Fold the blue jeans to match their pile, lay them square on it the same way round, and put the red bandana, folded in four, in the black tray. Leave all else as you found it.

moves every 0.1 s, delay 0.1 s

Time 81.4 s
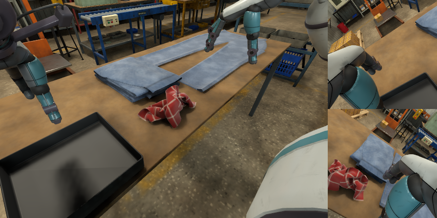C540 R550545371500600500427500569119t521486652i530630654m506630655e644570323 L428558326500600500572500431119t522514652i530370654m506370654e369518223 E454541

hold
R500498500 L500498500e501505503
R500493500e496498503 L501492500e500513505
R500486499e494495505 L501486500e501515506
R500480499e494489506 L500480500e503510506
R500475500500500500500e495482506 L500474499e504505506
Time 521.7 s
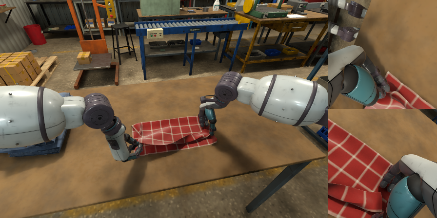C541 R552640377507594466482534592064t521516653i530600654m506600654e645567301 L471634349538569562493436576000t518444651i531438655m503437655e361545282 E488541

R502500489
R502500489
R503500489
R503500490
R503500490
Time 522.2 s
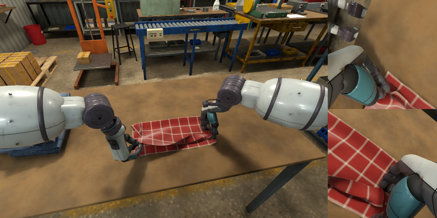C541 R553640372507594467482534592064t521516653i530600654m506600654e647567298 L471634349538569562493436576000t518444651i531438655m503437655e361545282 E488541

R503500490
R504500490
R504500492
R503500493
R502500495
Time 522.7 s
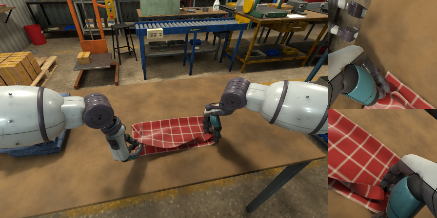C541 R555640367507594466482534592064t521516653i530600654m506600654e650566295 L471634349538569562493436576000t518444651i531438655m503437655e361545282 E488541

hold
hold
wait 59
R500500498
R500500496
R501500493
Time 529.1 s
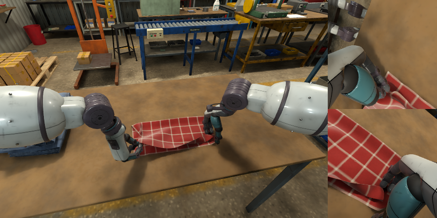C541 R556640366507594466482534592064t521516653i530600654m506600654e651565294 L471634349538569562493436576000t518444651i531438655m503437655e361545282 E488541

R501500491
R501500490
R500500491500501500500
R500500493
R500500494500500500500
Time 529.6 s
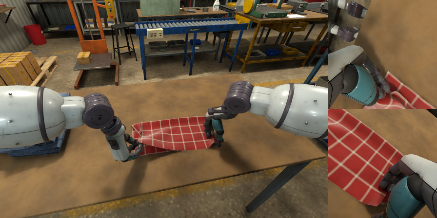C541 R556640362506594467482534592064t521516653i530600654m506600654e652565292 L471634349538569562493436576000t518444651i531438655m503437655e361545282 E488541

hold
hold
hold
hold
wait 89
R500494500 L499503498502500500500
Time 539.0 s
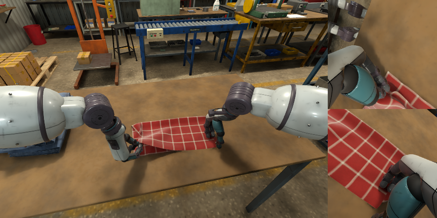C541 R556640360506594467482534592064t521516653i530600654m506600654e653564291 L471634349538569562493436576000t518444651i531438655m503437655e361545282 E488541

R501488500 L498505497504500500500
R502481500 L497507495507500501500
R502479500500501500500e503490499 L497506495508500501500
R504478501501505502500 L498506495506500500500
R505480501502510504500 L498505496504500500500
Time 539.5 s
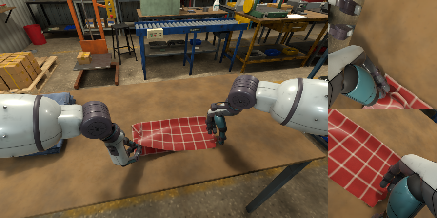C541 R557632360506594467483534593064t521516653i530600654m506600654e654562290 L470636347538563568494429570000t517444651i531438655m503437655e359547280 E488541

R508482501504513505500 L498505497503500500500
R509483501504514505500 L499504498
R509483501504514505500 L499503498502500500500
R509484502504514505500 L499503498502500501500
R510486502504514505500 L499503498502500501500
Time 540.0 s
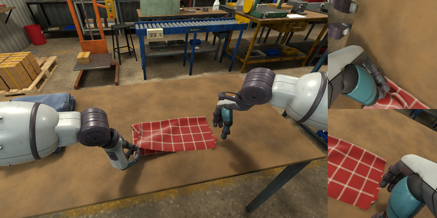C541 R560623361491596473502527596064t521516653i530600654m506600654e659557284 L469638346538560571494426567000t517444651i531438655m503437656e357549277 E488541

R511487503503514506500 L499503499503500500500
R512489503503513506500 L499503499503500500500
R512491502504513505500
R512493502504513504500 L500501499502500500500
R512495503503512504500 L500501499502500500500
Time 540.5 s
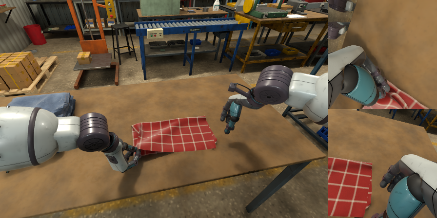C541 R565617363476596484523522595064t521516653i530600654m506600654e663553276 L469639346537558573494423564000t517444651i531438655m503437656e357550276 E488541

R510498503503509504500 L500501499502500500500
R508499502502507503500
hold
hold
hold
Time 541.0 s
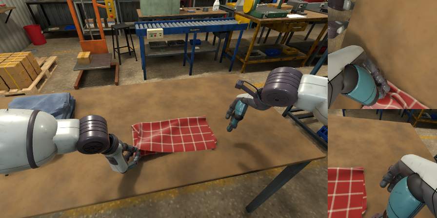C541 R569616364470595490534520592064t521516653i530600654m506600654e666551272 L469639345537556574494422562000t517444651i531438655m503437656e356551276 E488541

hold
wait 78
R497501495500499499500 L501500500
R493503489499497498500
R488505482498495498500 L502500500
R485507478497493497500 L502500500
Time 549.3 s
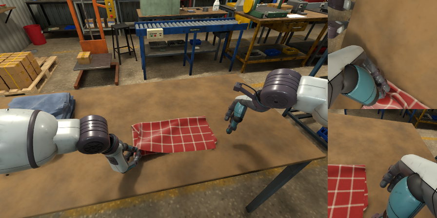C541 R567617361472595489532520593064t521516653i530600654m506600654e666551272 L469639345537556574494422562000t517444651i531438655m503437656e357551276 E488541

R482510476496492496500 L503500500
R482512477496492496500 L503500500e503497504
R482514479495491496500 L503500500501501500500
R484515482495491496500e493507513 L504499500
R485517486496491496500e491507515 L504500499
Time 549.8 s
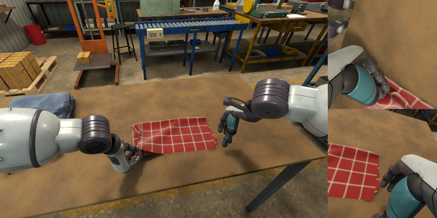C541 R559623349481596479520525595064t521516653i530600654m506600654e664554275 L471639345537555574494421562000t517444651i531438655m503437656e358550277 E488541

R485518490496491496500 L504500499
R486520493496490496500 L504501498
R486521496496489495500 L505501499
R488522498496489495500 L505501499
R490521500496489495500 L505501498
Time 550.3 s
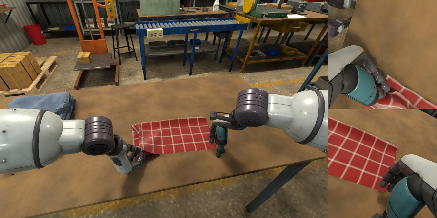C541 R552633345493595470505530595064t521516653i530600654m506600654e659559283 L473640345537555574494421561000t517444651i531438655m503437656e359551279 E488541

R493519500497491496500 L504501498
R495515499498493497500 L503501498
R497508499 L502501499
hold
hold
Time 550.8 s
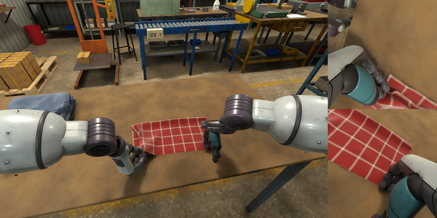C541 R550640344502594466496534594064t521516653i530600654m506600654e654565289 L475640344537555574494421561000t517444651i531438655m503437656e360551280 E488541

hold
hold
hold
L499500500
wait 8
R500501500
hold
R500501499
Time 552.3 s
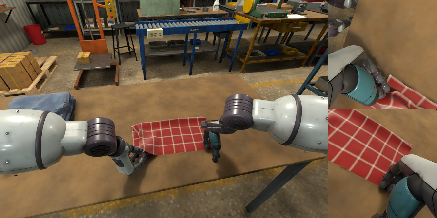C541 R550640345502594466496534594064t521516653i530600654m506600654e654565289 L474640344538555574494421561000t517443651i531438655m503437656e360551280 E488541

R500501499
hold
R500501500
R500501500
hold
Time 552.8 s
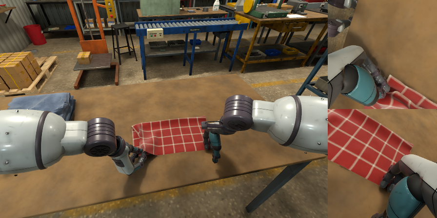C541 R550640344502594466496534594064t521516653i530600654m506600654e654565289 L474640344538555574494421561000t517443651i531438655m503437656e360551280 E488541

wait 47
R500500502
R499500503
R499500504
R499500504
R500500503
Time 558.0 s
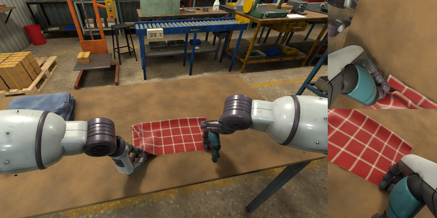C541 R549641345502594466496534594064t521516653i530600654m506600654e654565289 L474640344537555574494421561000t517443651i531438655m503437656e359551280 E488541

hold
hold
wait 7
R500501500
R500502500
R500502499
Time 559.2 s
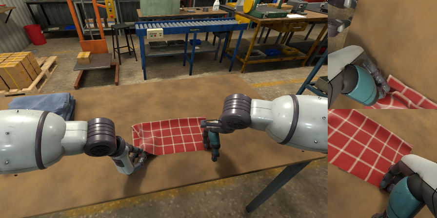C541 R549641346502594466496534594064t521516653i530600654m506600654e654565290 L474640344538555574494421561000t517443651i531438655m503437656e360551280 E488541

hold
R500502499
hold
R500501500i500501501
hold
hold
Ri500502500
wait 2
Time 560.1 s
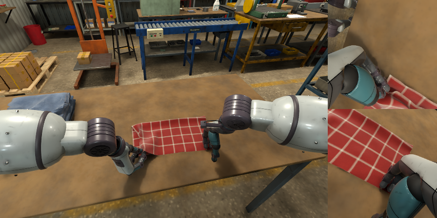C541 R549641346501594466496534594064t521515653i530600655m506600654e654566290 L474640344538555574494421561000t517443651i531438655m503437656e360551280 E488541

hold
Ri500502500
hold
R502502502
R504501504
R505502505i500503500
R505502504
R505502504
R506502505i500504500
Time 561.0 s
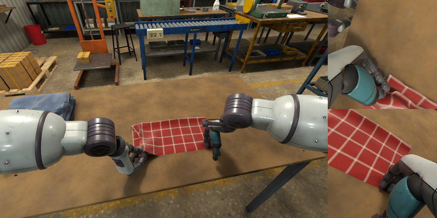C541 R551641348501594466496534594064t521515653i530600654m506600654e654565289 L474640344538555574494421561000t517443651i531438655m503437656e360551280 E488541

R506503505
R505503505
R505503505
R505502505i500505501
R506503505
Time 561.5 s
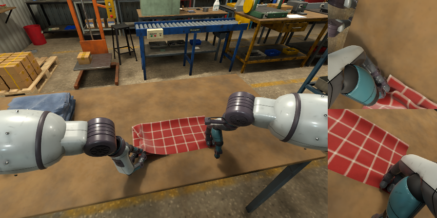C541 R553641350501594466496534594064t521515653i530599654m506600654e655565288 L474640344538555574494421561000t517443651i531438655m503437656e360551280 E488541

R505503505i500506501
R504503503
Ri499507500
hold
hold
hold
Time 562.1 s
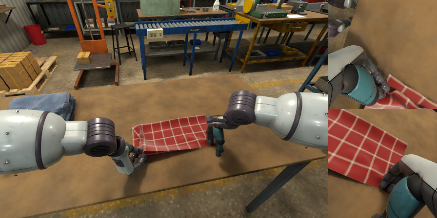C541 R555641352501594467495533594065t521515653i530601654m506600654e655564288 L474640344538555574494421561000t517443651i531438655m503437656e360551280 E488541

Ri500506500
hold
hold
Ri500506500
hold
hold
hold
Ri500506500
hold
hold
hold
Ri501506500
hold
hold
R501503501
hold
Ri500506501
hold
hold
hold
hold
Ri500507500
hold
hold
Ri499507500
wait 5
Ri500506499
Ri501506499
hold
hold
